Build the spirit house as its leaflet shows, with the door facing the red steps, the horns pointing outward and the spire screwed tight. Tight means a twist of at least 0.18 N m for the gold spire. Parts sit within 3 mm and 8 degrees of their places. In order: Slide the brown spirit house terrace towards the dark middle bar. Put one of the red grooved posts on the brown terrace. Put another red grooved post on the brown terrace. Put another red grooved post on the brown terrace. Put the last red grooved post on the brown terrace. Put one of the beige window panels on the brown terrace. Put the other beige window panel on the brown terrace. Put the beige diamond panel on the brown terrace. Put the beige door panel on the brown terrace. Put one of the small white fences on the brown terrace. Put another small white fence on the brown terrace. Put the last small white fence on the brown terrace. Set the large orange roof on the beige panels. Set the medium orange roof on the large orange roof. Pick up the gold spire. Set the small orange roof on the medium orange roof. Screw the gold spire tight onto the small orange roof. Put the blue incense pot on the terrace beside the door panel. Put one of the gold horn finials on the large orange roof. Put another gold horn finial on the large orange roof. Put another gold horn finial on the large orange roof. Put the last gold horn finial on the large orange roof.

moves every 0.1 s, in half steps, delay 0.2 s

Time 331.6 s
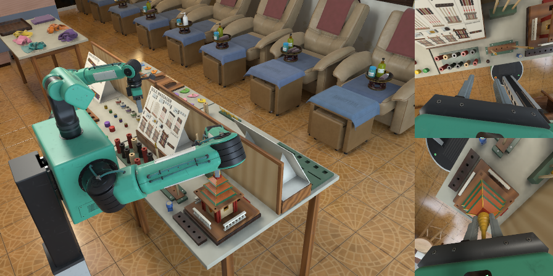C534 R492770567500600500512500599025e502674483 L401725646500600500528500404046e313692669

R498498496500528500500
R498498496500530500500e498492503
R498498496500530500500
R499498497500522500500
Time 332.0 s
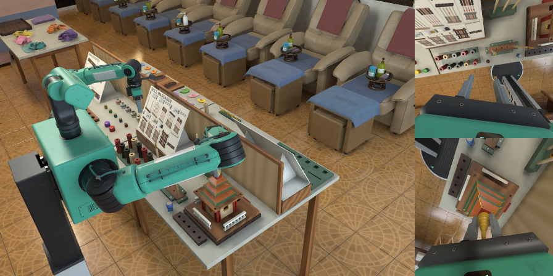C534 R492770567500600500533500594025e502673483 L401725646500600500528500404046e313692669

R501498496500514500500
R501498496500510500500
R498498496500510500500
R498498496500510500500
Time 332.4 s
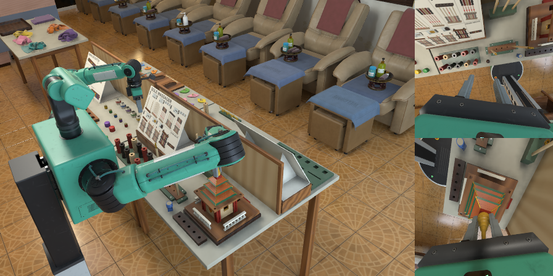C534 R492770567500600500544500590025e502672483 L401725646500600500528500404046e313692669

R498498496500512500500
R499498497500512500500
R499498497500510500500
R498498496500496500500
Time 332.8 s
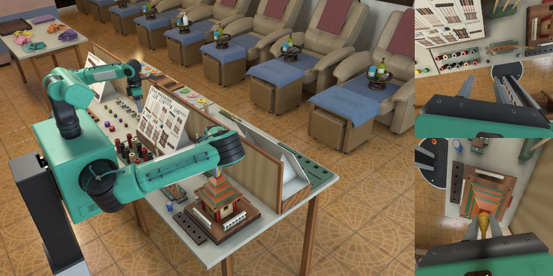C534 R492770567500600500552500586025e502672483 L401725646500600500528500404046e313692669

hold
hold
hold
hold
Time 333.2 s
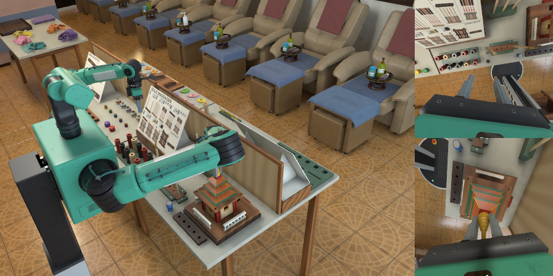C534 R492770566500600500550500587025e502672483 L401725646500600500528500404046e313692669

R499498497500508500500
R499498497500518500500
R499498497500522500500
R499498497500522500500
R499498497500514500500
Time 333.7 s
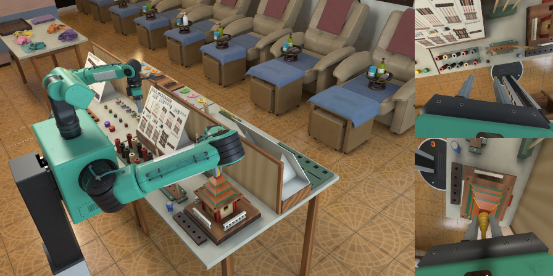C534 R492770567500600500558500582025e501672484 L401725646500600500528500404046e313692669

hold
hold
R499498494500496500500
R499498494500492500500
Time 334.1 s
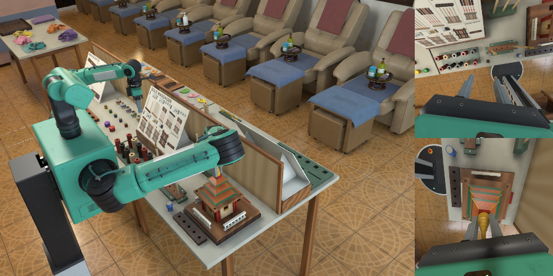C534 R492770567500600500562501579025e501672484 L401725646500600500528500404046e313692669

R499494497500492500500
R498490499
hold
hold
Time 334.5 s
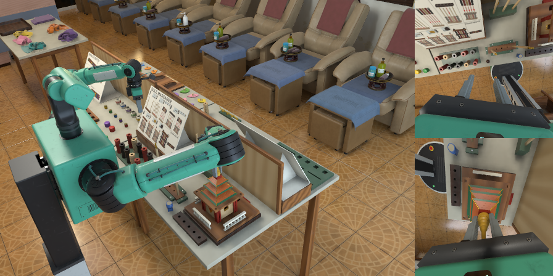C534 R492769567499600499558501581025e501672484 L401725646500600500528500404046e313692669

hold
R501494498
R501496498
R501500498
R499504497
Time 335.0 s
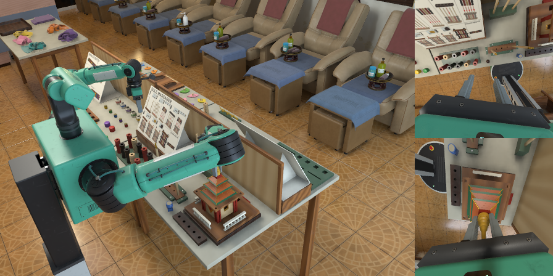C534 R493769567500600500558501581025e501672484 L401725646500600500528500404046e313692669

hold
hold
R499498497500500500523 L506510477502514501512
R499494497 L516522455504528505500
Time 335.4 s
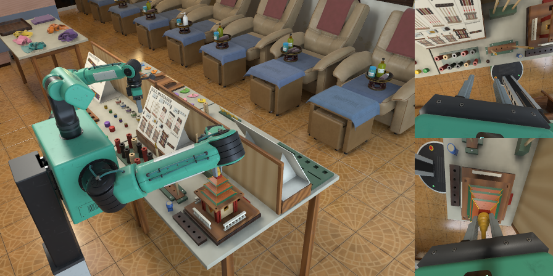C534 R493770567500600500558501581027e501672484 L401725646500600500527501404046e313692669

R498476496 L528536432504544508500
R501450496 L533546416505556511500
R501420496 L536550408505562511500
R497402493 L535550407506562509500e611508504
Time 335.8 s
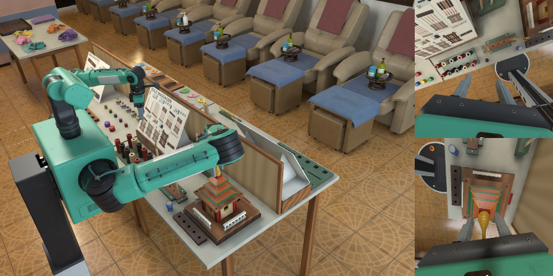C534 R493764567500600500558501581048e501670483 L406732634495600504497504400058e326693671

R499394484503498499500 L533550409506562509500e615510499
R499402473500490500500 L533548409506562509500e621512491
R500432468500468500500 L536550408505560511500
R502464470500444500500 L538550410505562511500
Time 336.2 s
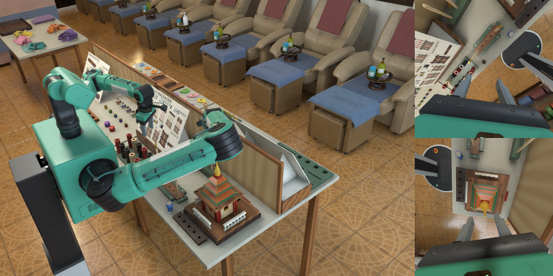C534 R493744564500600500556500583048e499660475 L414744615491599512453506412058e350695671

R505480467500432500500e503504468 L540550411505562511500e627508464
R503484463498430499500 L538552410506562509500e627494454
R502484458500430500500 L536552413506562509500e621502445
R499488456500428500500 L533556416506560509500e611524438
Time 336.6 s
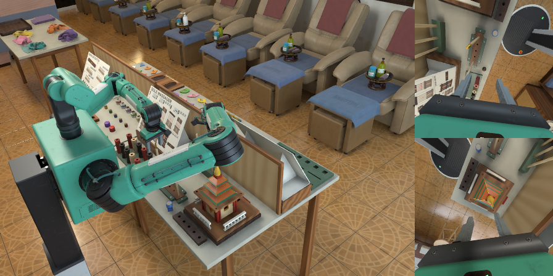C534 R494738558500600500513500599048e499659467 L423755596490597521418504443058e378696663

R500490454498430499500 L526572430503548507500e583540446
R501490457498430499500 L518590452502532504500
R502490458500430500500 L509604477501514503500
R502488458500430500500 L500606493
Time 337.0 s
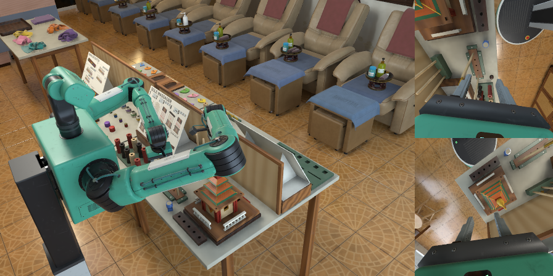C534 R494736548500600500462500592048e499662457 L429771581493596527403500475058e397704652

R501490457498430499500 L496610499498500499500
R499490458498430499500 L494610501
R501490457498430499500e494512459 L496608502
R501490457500430500500e492510458 L497602501e489566488
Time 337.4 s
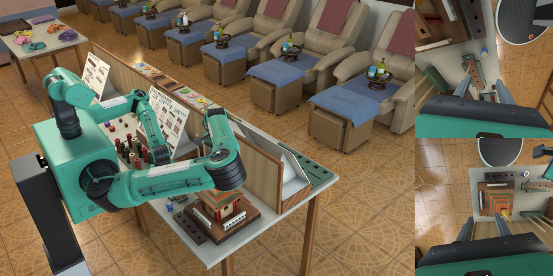C534 R495734538501600500417500556048e499666446 L429797580493596527403499477058e398718648

R501488457499430502500 L497580501e488554489
R501488457497430501500 L497554501
R501490457498430499500 L497528501
R501490457500430500500
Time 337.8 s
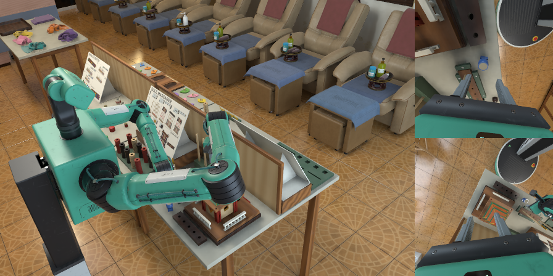C534 R496732530500600500401500514048e497668437 L430812581493596527403499476058e396729646

R501488457500428500500
R501490457500428500500e486510464
R502490458500430500500
R501488457498430499500
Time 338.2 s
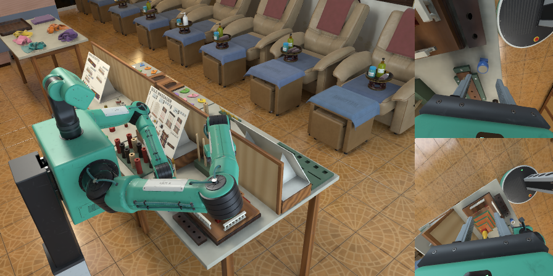C534 R497730520500600501408500462048e494672427 L430813580493596527403500476058e396730646

R501490457498430499500
R499490458500430500500
R501490457498430499500
R501488457498430499500e482514466
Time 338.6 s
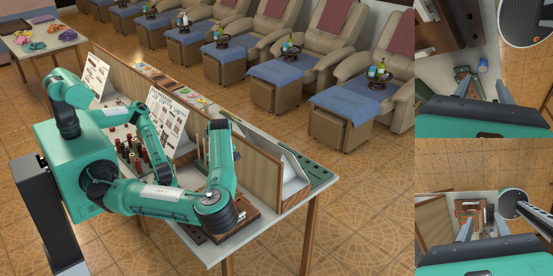C534 R498728511500600501439501421048e490676418 L430813581493596527403500476058e396730646

R501488457498430499500e479508466
R499488458500430500500
R499490458499430502500
R500490461497434501500
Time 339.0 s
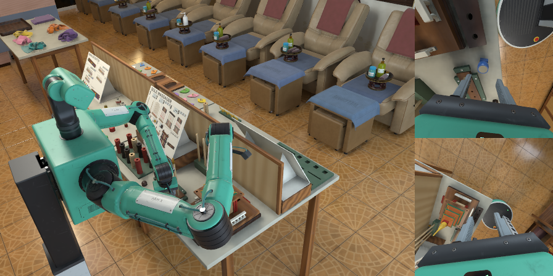C534 R499726502500600501486501401048e486679409 L430813581493596527403500476058e396730646

R502492470498448499500
R499494480500464500500
R497496491500482500500
hold
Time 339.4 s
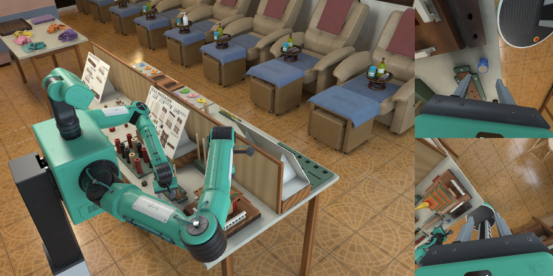C534 R500725495500600501525501403048e482682404 L430813580493596527403500476058e396730646

hold
hold
hold
R496498502
R495498504 L496500502
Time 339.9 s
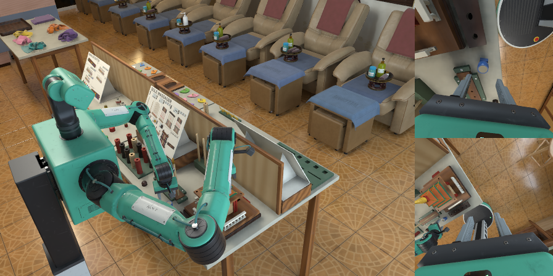C534 R500725495500600501527501404048e482683404 L430813581493596527403500476058e396730646

hold
hold
hold
L503514502
L507532505501500498500
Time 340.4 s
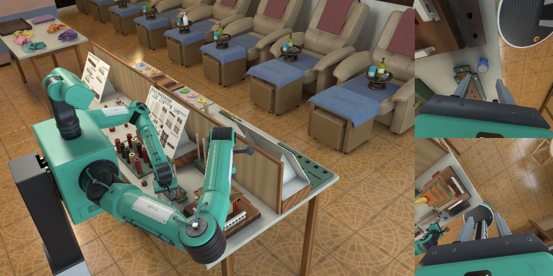C534 R500725495500600501527501404048e482682404 L429813581493596527403500476058e396730646

L503546502
R496496502 L500552500
L497550501
L498540503
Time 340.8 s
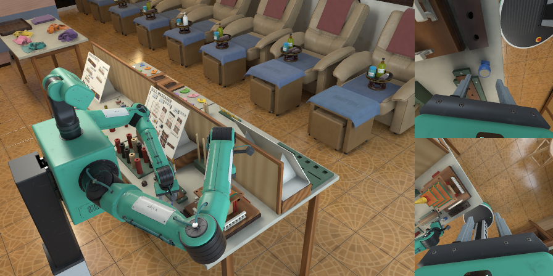C534 R500725495500600501527501404048e482682404 L431821581494596527403500476058e396735644

L497522501
hold
L497500501
L497500501500500500467
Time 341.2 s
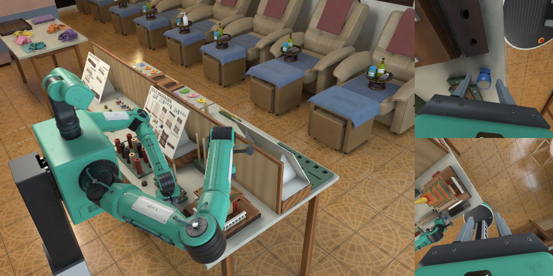C534 R500724495500600501527501404048e482682404 L431828581494596527403500476058e395738642

hold
hold
hold
hold
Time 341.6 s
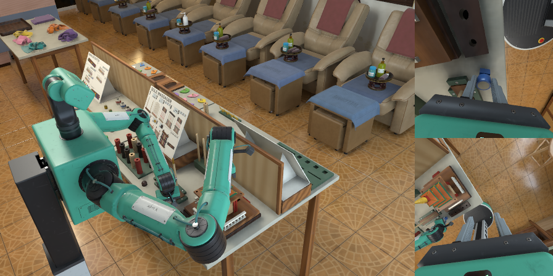C534 R500725495500600501527501404048e482682404 L431828581494596527403500476033e395738642

hold
L497474501500500500490
L497446501
L499418502e508454517
L497402501e508444520
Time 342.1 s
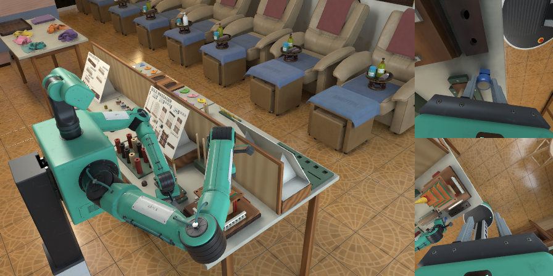C534 R500725495500600501527501404048e482682404 L431823581494596527403500476033e395735644

L498390499e508440520
L498388499e506442519
L497388501e506440516
L497390501e504442515
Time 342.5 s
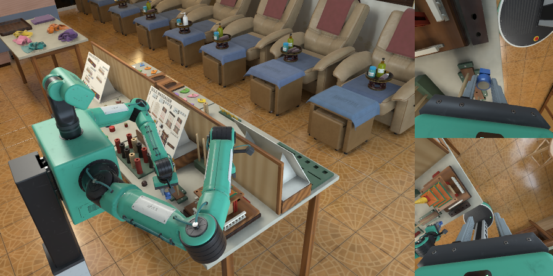C534 R500725495500600501527501404048e482682404 L431798581494596527403500477033e397723648

L497390501e504442512
L497390501e505436511
L497388501
L496390502500498500500e502420508
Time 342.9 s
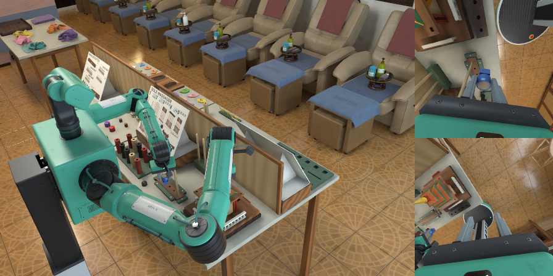C534 R500725495500600501527501404048e482682404 L431778581494596527403500477033e398710651

Re504500505 L488396514500492500500e488404514
L478402531500484500500e468410522
L462420552500464500500e440414534
Re501494503 L450438570500444500500e415436546
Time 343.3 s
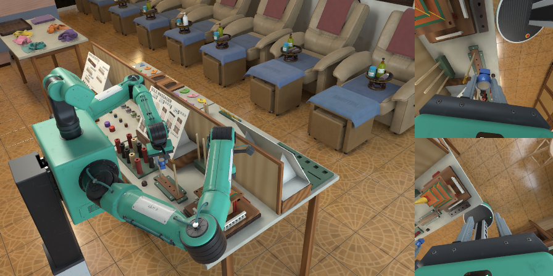C534 R500725495500600501527501404048e482683404 L429755584493596527404501471033e395692654

L443450580500434500500e396462552
L439456585499434502500e386482550
L439460585499434502500e381490542
L441458583500434500500e377492534
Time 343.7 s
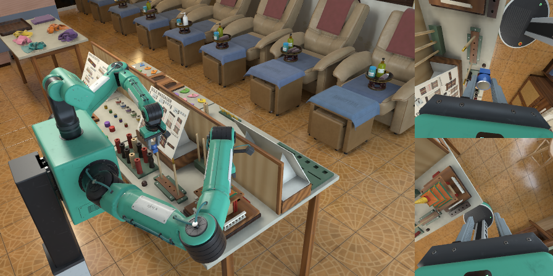C534 R499724495500600501527501404048e482682404 L418744600482596520426500433033e373682664

L441458583502434501500e374492528
L442458581502436501500
L442458581502436501500
L443458582500436500500
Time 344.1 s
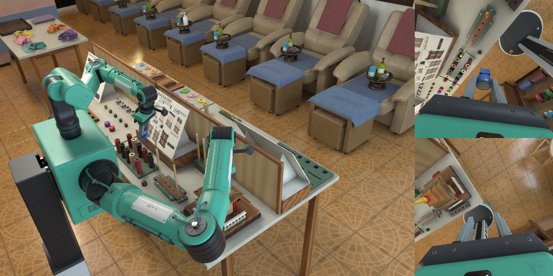C534 R500724495500600501527501404048e482682404 L406735618475596509466500406033e346680670

L446458582500436500500
L448460576500440500500
L459468559502452501500
L473478540502468501500
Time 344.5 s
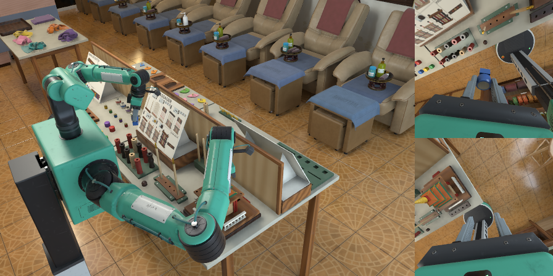C534 R499724495500600501527501404048e482682404 L394726635474596496512499401033e322683670

R499500497 L488488518502484501500
L495496504
L498498499
hold
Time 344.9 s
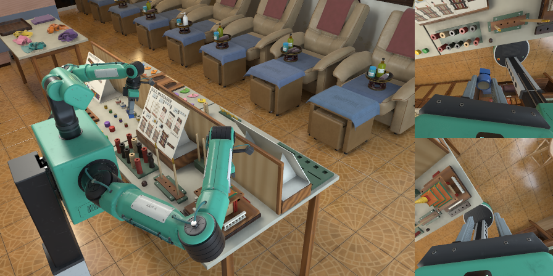C534 R500725495500600501527501404048e482682404 L391724640474596493527500404033e315685669

hold
hold
B500498501
B498491506
B496482513
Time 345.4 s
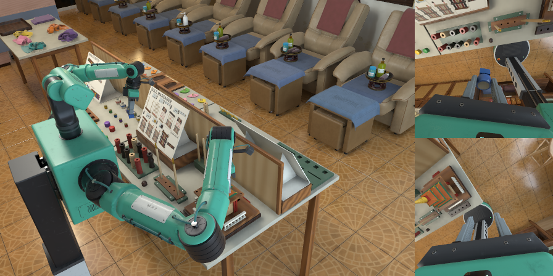C534 R500724496500600501527501404048e482682404 L390724640474596493527500404033e315685668

B495472520
B494462525
B492454531
B491447537
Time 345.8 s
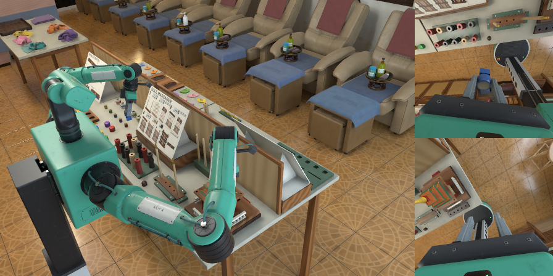C534 R504724493500600501532501405048e492682400 L387724632475596491532500405033e312684656

B491441541
B490436544
B489433546
B489432547
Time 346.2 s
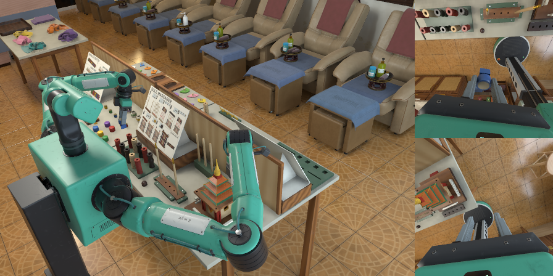C534 R516724488500600501543501410048e515682395 L384724612476596488543500410033e305685627

B490431547
B490432547
B490435545
B490439542
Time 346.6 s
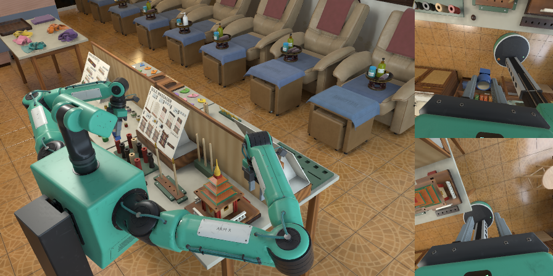C534 R531724483500600501555501417048e543682391 L382724588478596485556500417033e302685592

B491444538
B492451534
B493460528
B494468522
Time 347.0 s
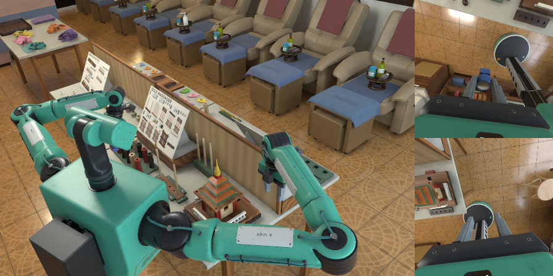C534 R545725481499600501566501424048e565682392 L384723566479596483566501424033e304685563

B496477515
B498487509
hold
hold
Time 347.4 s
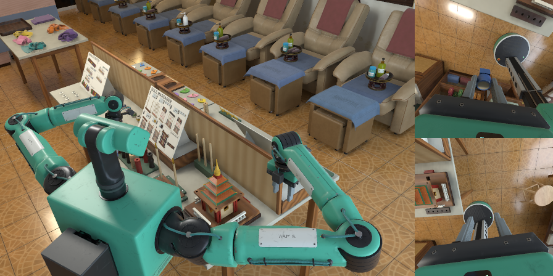C534 R549725481499600501568501427048e575682393 L386723559480596482568501427033e305685550

hold
hold
L502496495500500500500
hold
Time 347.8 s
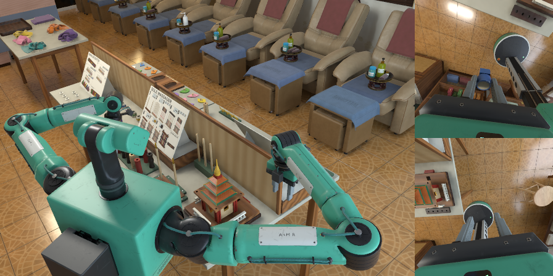C534 R548724482500600501568501427048e575682392 L385724560480596482568500427033e305685550

hold
L497500499
hold
hold
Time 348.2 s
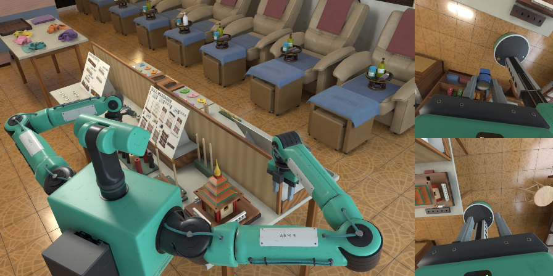C534 R548725481499600501568501427048e575682392 L385724560480596482568500427033e305685550

hold
B500498502
B501494505
B501489509
